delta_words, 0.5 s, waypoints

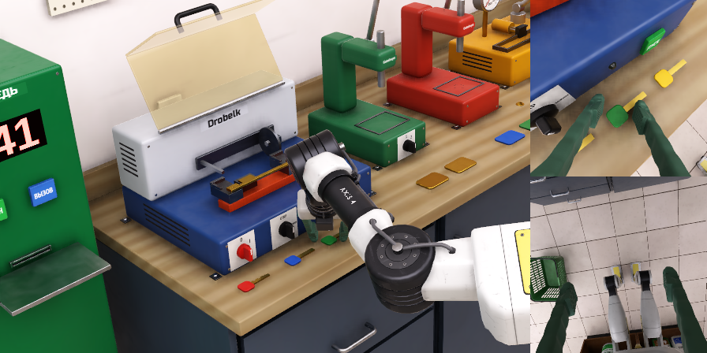R 519 766 1436, -1 100 0, 76 0 65, 124. L 55 942 1530, 6 81 59, 100 0 -10, 43. Camera 962, -4 47 88, 100 8 0

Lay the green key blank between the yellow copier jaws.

R left 1 away 1 tipaway 0 L left 1 down 7 tipaway 0 close 13
